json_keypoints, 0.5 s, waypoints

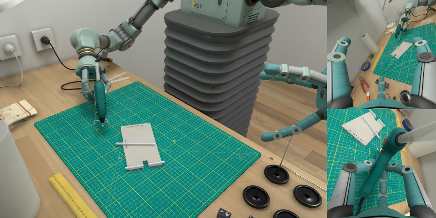R 545 -86 84, 34 77 -54, 94 -33 11, 17, tips 0 -24 147, 6 11 141, -6 11 141. L 433 423 285, 52 -83 -18, -85 -53 0, 142, tips 0 82 147, 71 -41 147, -71 -41 147. Camera 865 587 539, -56 -59 -58, -73 68 1
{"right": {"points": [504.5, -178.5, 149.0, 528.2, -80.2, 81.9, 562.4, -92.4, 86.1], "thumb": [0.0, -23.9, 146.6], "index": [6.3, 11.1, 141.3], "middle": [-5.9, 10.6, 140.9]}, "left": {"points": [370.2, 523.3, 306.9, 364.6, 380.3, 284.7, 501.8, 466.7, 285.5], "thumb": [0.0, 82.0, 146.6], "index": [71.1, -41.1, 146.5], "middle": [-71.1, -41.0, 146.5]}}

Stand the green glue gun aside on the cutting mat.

{"right": {"points": [559.0, -199.5, 122.0, 603.3, -108.1, 57.2, 622.7, -118.4, 59.7], "thumb": [0.0, 1.1, 133.0], "index": [-5.8, -3.2, 130.5], "middle": [6.4, -3.8, 130.5]}, "left": {"points": [370.3, 523.3, 306.8, 364.7, 380.3, 284.5, 501.9, 466.6, 285.6]}}
